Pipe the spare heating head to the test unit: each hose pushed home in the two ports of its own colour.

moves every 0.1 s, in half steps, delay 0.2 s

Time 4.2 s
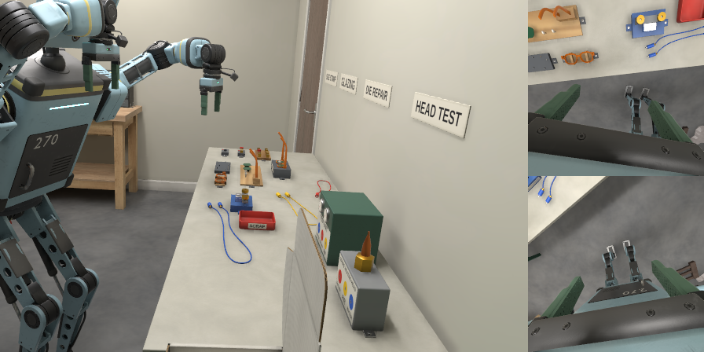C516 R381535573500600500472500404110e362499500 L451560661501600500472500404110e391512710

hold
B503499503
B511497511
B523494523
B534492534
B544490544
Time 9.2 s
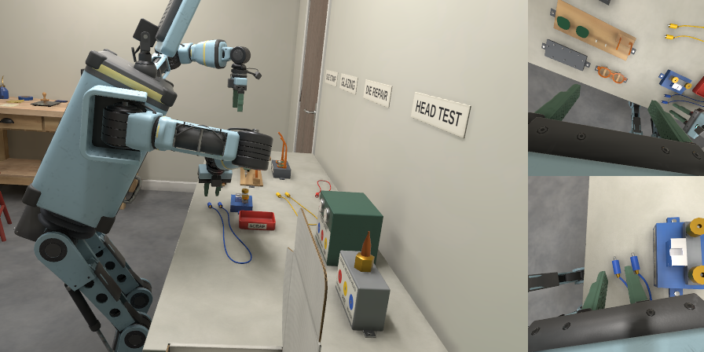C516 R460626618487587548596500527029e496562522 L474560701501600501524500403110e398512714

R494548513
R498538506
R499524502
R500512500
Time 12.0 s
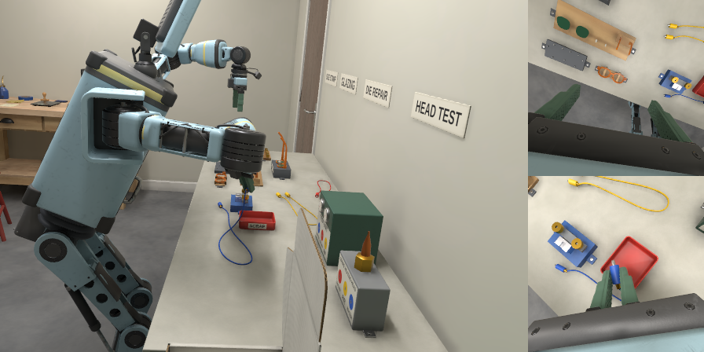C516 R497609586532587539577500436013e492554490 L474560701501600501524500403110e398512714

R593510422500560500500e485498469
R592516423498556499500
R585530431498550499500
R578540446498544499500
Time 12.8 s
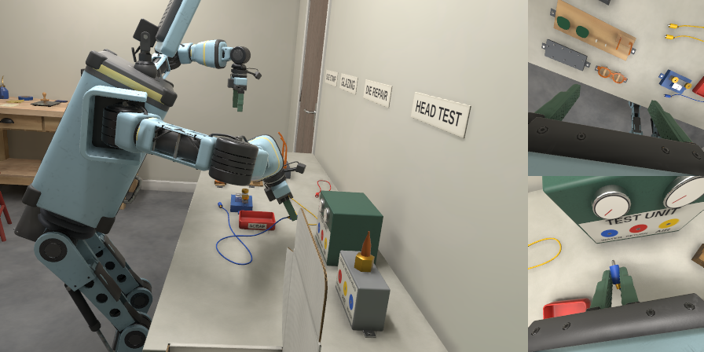C516 R533621559549587506510500401013e487559481 L474560701501600501524500403110e398512714

R524516502
hold
hold
hold
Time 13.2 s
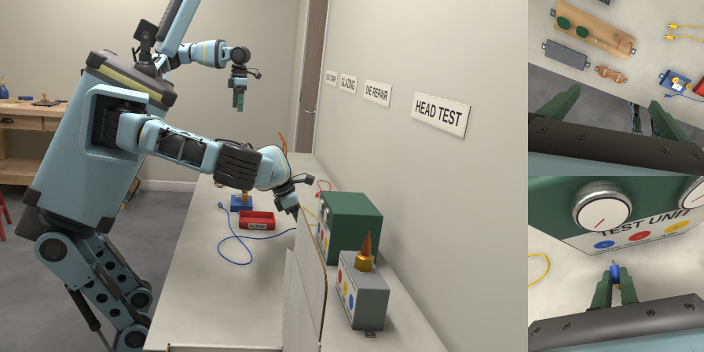C516 R540628559550587501503500400013e489563487 L474560701501600501524500403110e398512714

R510498506
R521498513
R524498512
R523498510
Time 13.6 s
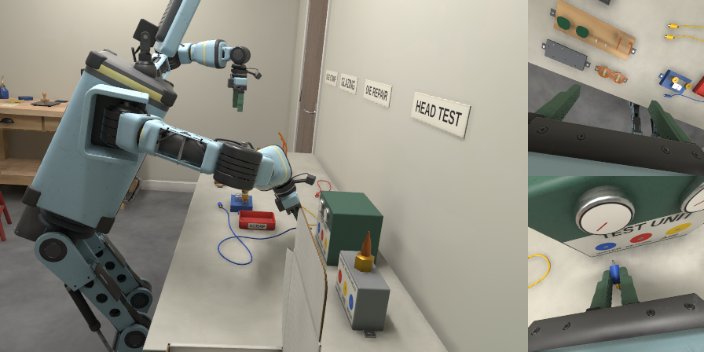C516 R541628560550587502504500400013e489563487 L474560701501600501524500403110e398512714

R520498504
R517500502
R517500502
R520498501501500498500
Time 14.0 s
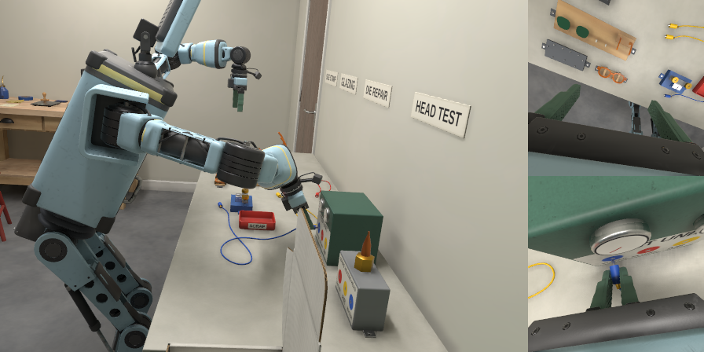C516 R546627561550587502504500400013e491563490 L474560701501600501524500403110e398512714

R527500502
R534500503
R540500503
R544500501
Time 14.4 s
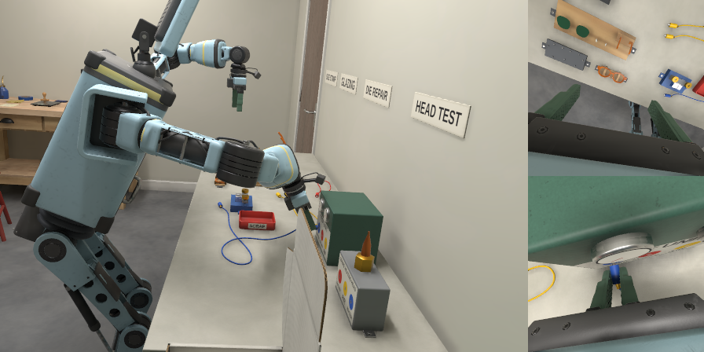C516 R547627562548588502504500400013e491563491 L473559701501600501524500403110e398512714

R544500501
hold
hold
R523500501
R510500501
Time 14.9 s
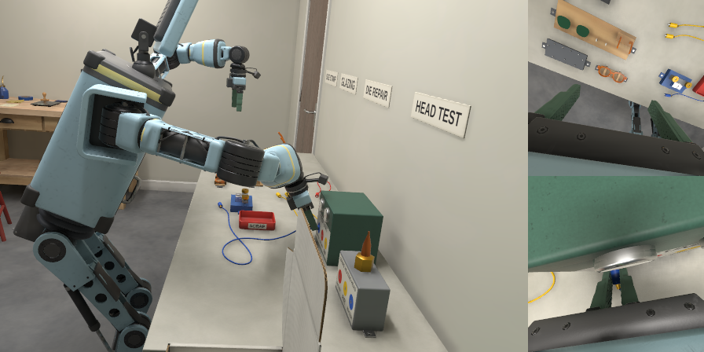C516 R548627562546589502504500400013e492563493 L473559701501600501524500403110e398512714

R502500501e498494493
R494500500
R492498501
hold
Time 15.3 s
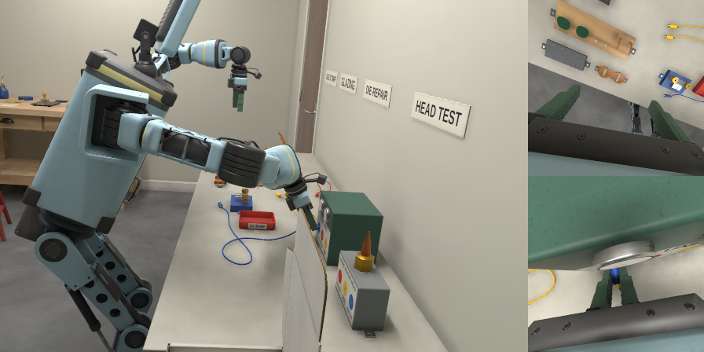C516 R549628562549587502504500400013e491563492 L474560701501600501524500403110e398512714

hold
hold
R496500502499500502515
R496496502
R485480505
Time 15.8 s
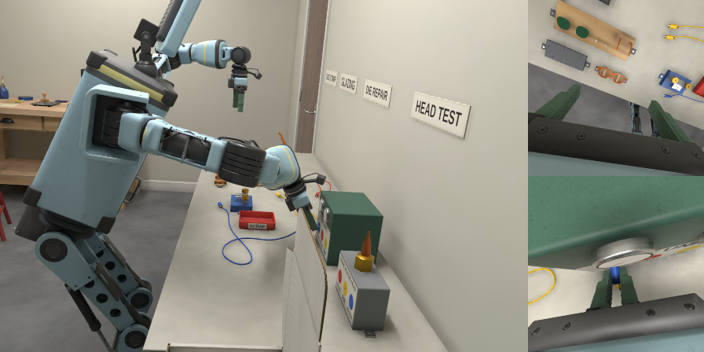C516 R549628562550586502504500400013e491563491 L474560701501600501524500403110e398512714

R471462509
R448450530
R429448552
R420456571
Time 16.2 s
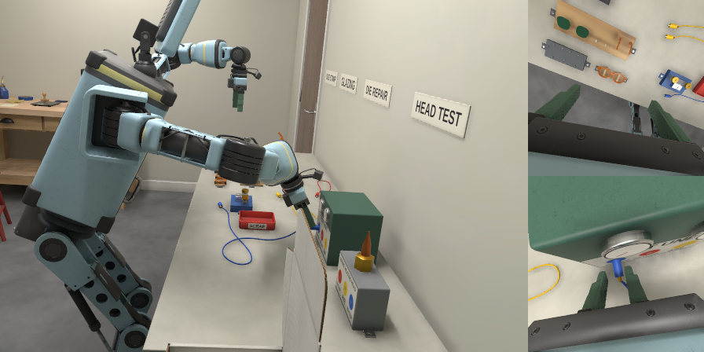C516 R545623563550587502504500400028e491561491 L474560701501600501524500403110e398512714

R420470581500500500500
R423482590
R423488592
R424494595
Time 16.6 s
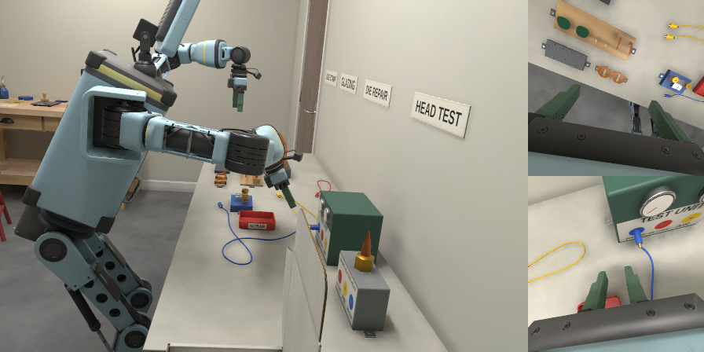C516 R529614577550587502504500400028e494558500 L474560701501600501524500403110e398512714

R426500595
R426508595
R428518594
R433534585501498498500
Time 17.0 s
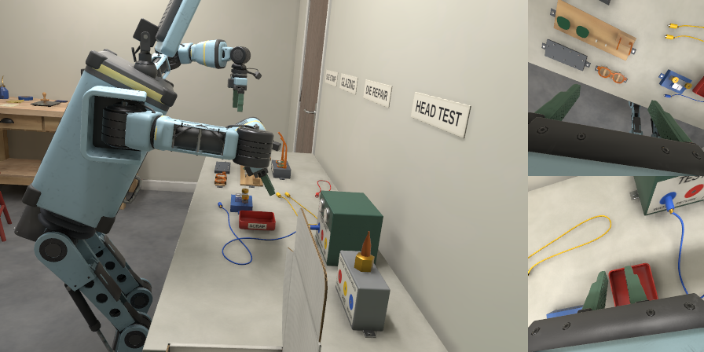C516 R512613598550587502504500400028e497559521 L474560701501600501524500403110e398512714

R443548572
R464552545
R485544521
R495526506
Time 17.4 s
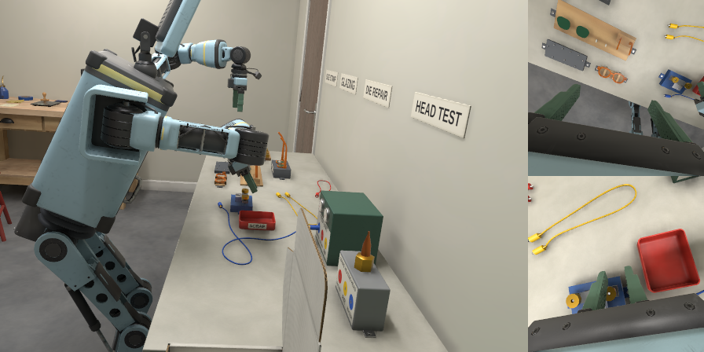C516 R498620616550586502504500400028e493564542 L474560701501600501524500403110e398512714

R499508502
hold
hold
R494490500499488502500
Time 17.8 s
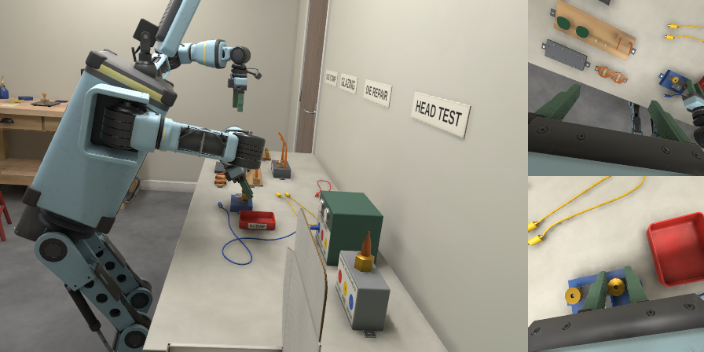C516 R496625619550586503504500400028e491567545 L474560701501600501524500403110e398512714

R489478501499474502500
R480470502500458500500
R475468502500448500500
R473472503500444500500
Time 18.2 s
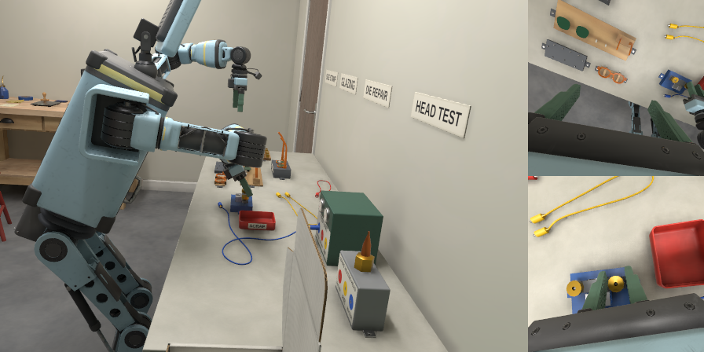C516 R494623620549587509518500402028e492566543 L474560701501600501524500403110e398512714

R472478505502442501500
R471486507500440500500
R468492507500440500500
R466496505499442502500
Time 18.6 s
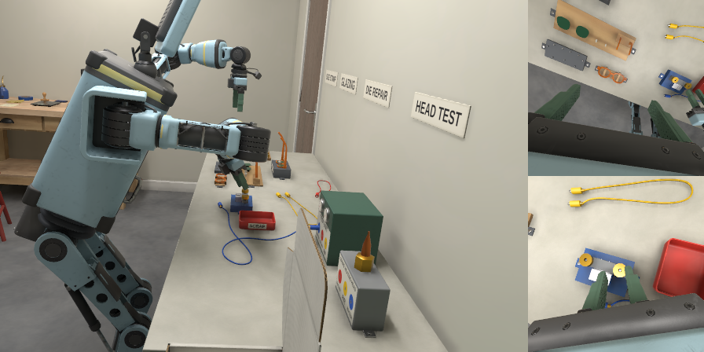C516 R488617621541586529557500418028e495560535 L474560701501600501524500403110e398512714

R469502505499442502500
R469508505502440501500
R469512505502440501500
R469516505500442500500
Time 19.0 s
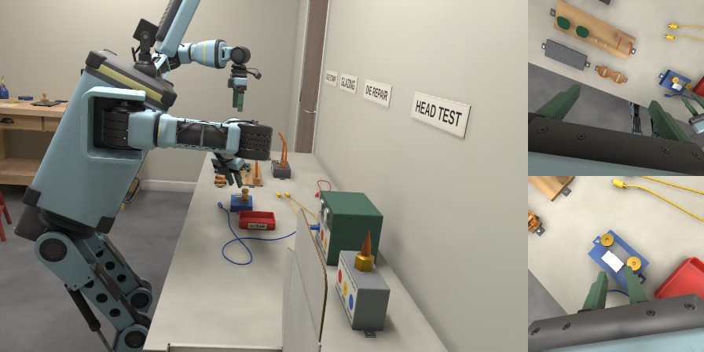C516 R481617622524587544587500451028e496557528 L474560701501600501524500403110e398512714

R469518505500442500500
R472524505500444500500
R475526505500448500500
R478526505500458500500
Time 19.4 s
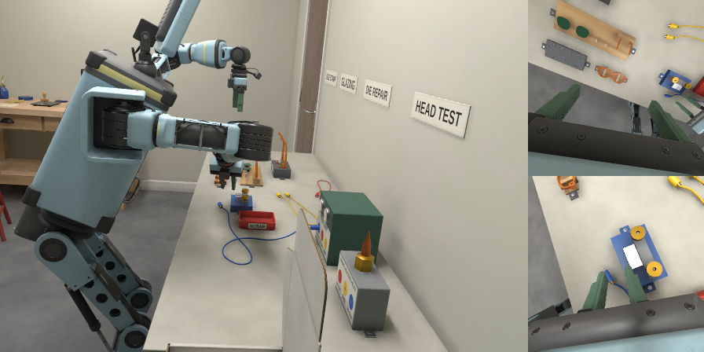C516 R474621623503587550600500493028e497557524 L474560701501600501524500403110e398512714

R485520503500470500500
R492512501500484500500
hold
hold
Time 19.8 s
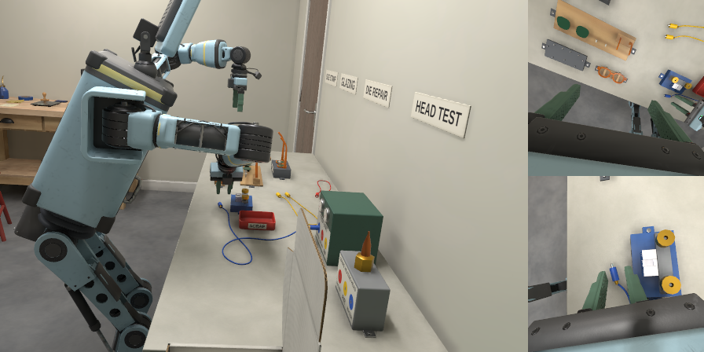C516 R470625624489587549598500521028e497558525 L474560701501600501524500403110e398512714

hold
R494520500500498500500
R489540501500494500500
R487550502500492500500
R493548502500494500500
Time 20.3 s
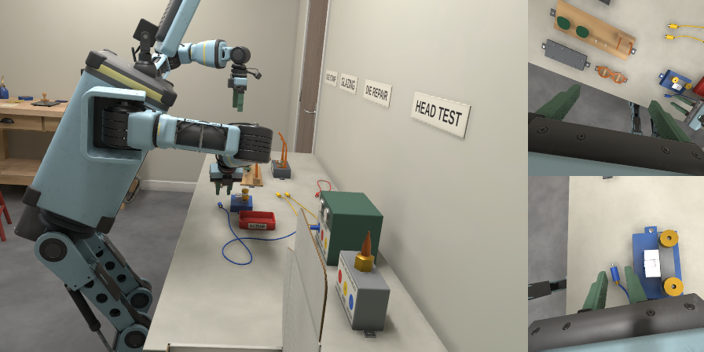C516 R470627624489587549597500523028e496559526 L474560701501600501524500403110e398511714

R497538500
R498524499
R500510500
hold
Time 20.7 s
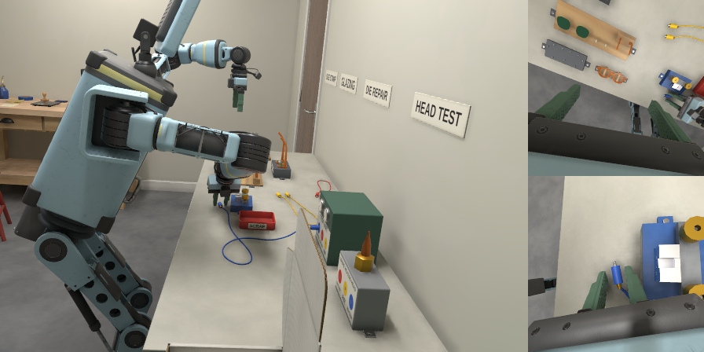C516 R468637624486587548596500527028e495565527 L474560701501600501524500403110e398512714

R499502502500500500472
hold
hold
R502502501
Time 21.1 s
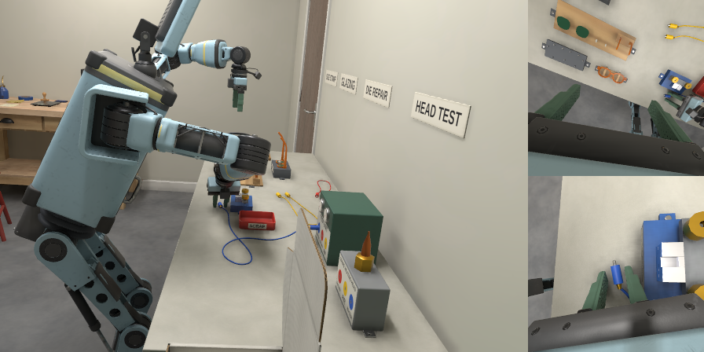C516 R468638624487587548596500527026e495566527 L474560701501600501524500403110e398512714

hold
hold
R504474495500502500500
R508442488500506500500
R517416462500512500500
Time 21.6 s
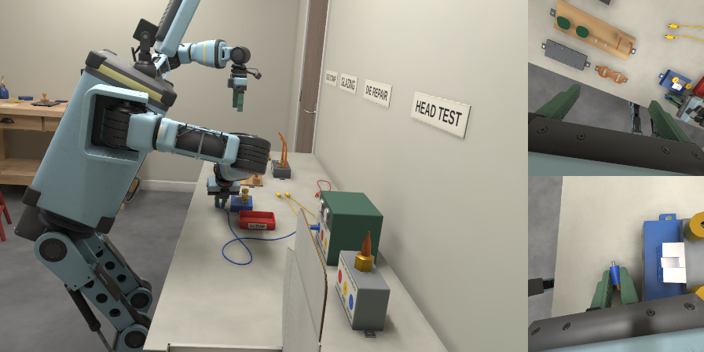C516 R468638624486587548596500527013e495566528 L474560701501600501524500403110e398512714

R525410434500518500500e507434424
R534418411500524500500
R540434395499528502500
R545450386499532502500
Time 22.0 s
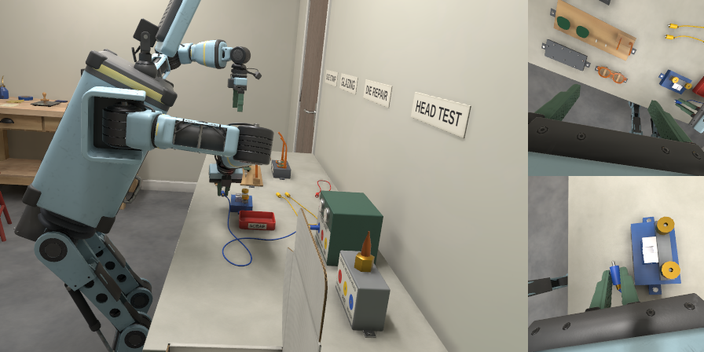C516 R471622616491586550598500518015e497556517 L474560701501600500524500403110e398512714

R546462382500534500500
R546474379500534500500e447482368
R549480376499536502500e433488372
R549484376499538502500e423496381
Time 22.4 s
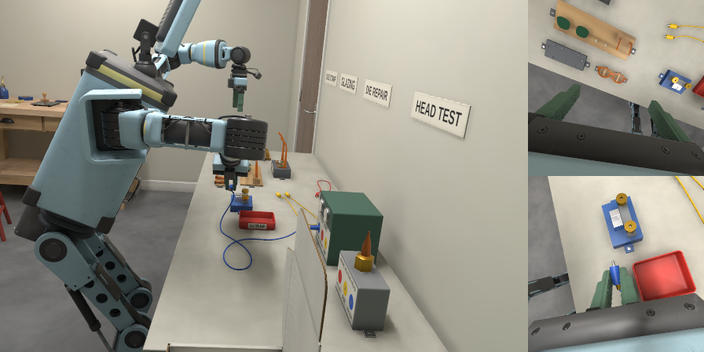C516 R480611592503586550600500495013e491548490 L474560701501600500524500403110e398512714

R549488379500538500500e413502389
R547494377500538500500e404510397
R550494377498540499500e403510414
R549500376497542500500
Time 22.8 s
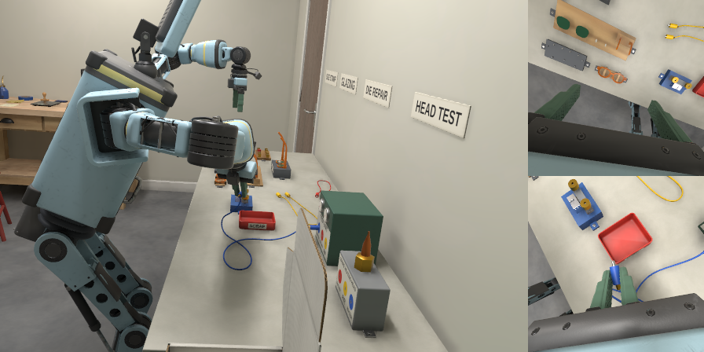C516 R491607565516586548595500467013e474547463 L474560701501600500524500403110e398512714

R550500377499542502500
R550502377500540500500
R550502377498540499500
R551502375498540499500
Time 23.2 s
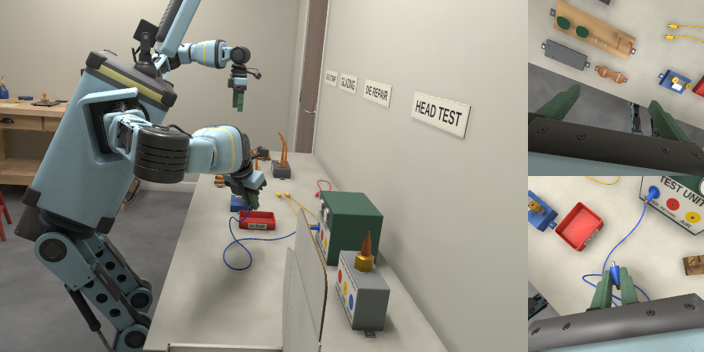C516 R501606538530587540580501440013e452551446 L474560701501600500524500403110e398512714

R551504375500540500500
R550506377500540500500
R552508378497540500500
R552508378497536500500e474506496
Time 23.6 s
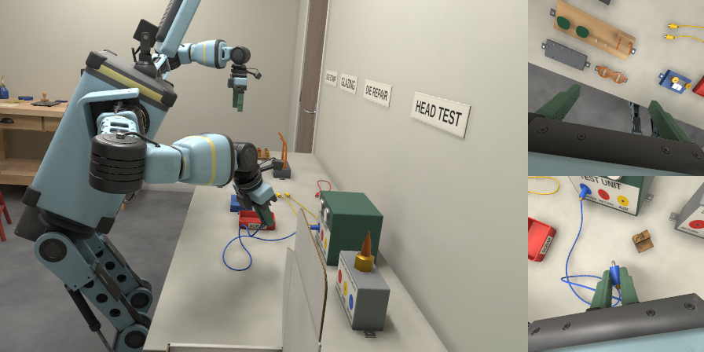C516 R512607510540586530559501419013e435554439 L474560701501600501524500403110e398512714

R552510378500534500500e483506498
R553516380500534500500e494504500
R555520384498532499500e509500502
R553530398498528499500e520498504
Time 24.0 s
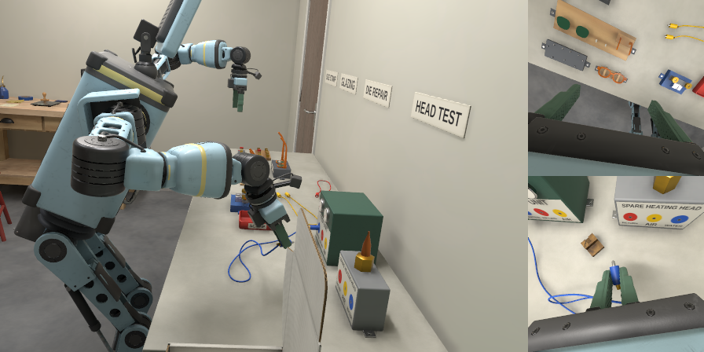C516 R523609483546587518534501406013e429555438 L474560701501600501524500403110e398512714

R549540421498524499500
R546558458497518500500
R546570487497514500500
R546560502498510499500
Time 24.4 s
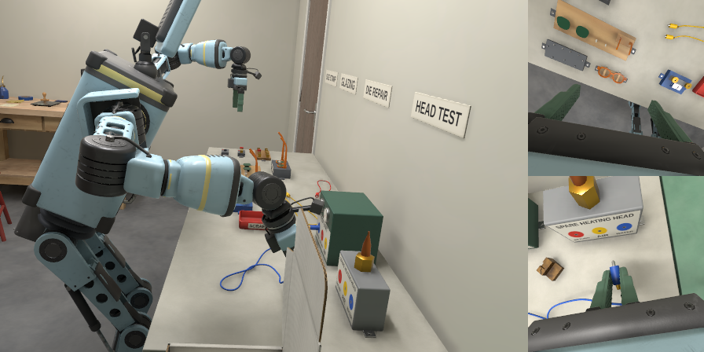C516 R534615461549587507513501401013e433554439 L474560701501600501524500403110e398512714

R543540505500506500500
R526518504500504500500
R509506502
hold
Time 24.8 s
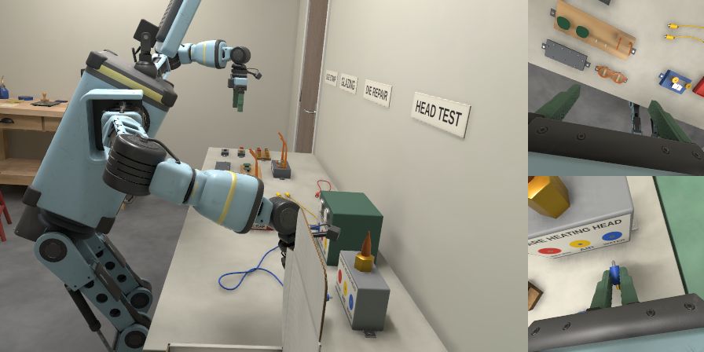C516 R544627459550587503505500400013e445554443 L474560701501600501524500403110e398512714

hold
R513500498
R525498495
R530498496
